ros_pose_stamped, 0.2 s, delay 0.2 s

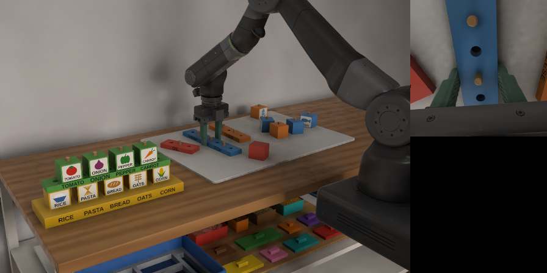R 679 80 23, 0 0 -100, 8 -100 0, 47. Base. Camera -518 902 541, 79 -52 -33, -55 -83 1
pose: {position: {x: 0.6789, y: 0.0800, z: 0.0227}, orientation: {x: -0.999, y: -0.041, z: -0.001, w: 0.001}}
gripper: {position: 0.0474}
base: {forward: 0.0000, left: 0.0000, turn_left: 0.000}

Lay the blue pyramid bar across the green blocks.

pose: {position: {x: 0.6748, y: 0.0895, z: 0.0449}, orientation: {x: -0.999, y: -0.049, z: 0.000, w: 0.000}}
gripper: {position: 0.0375}
base: {forward: 0.0000, left: -0.0002, turn_left: 0.000}
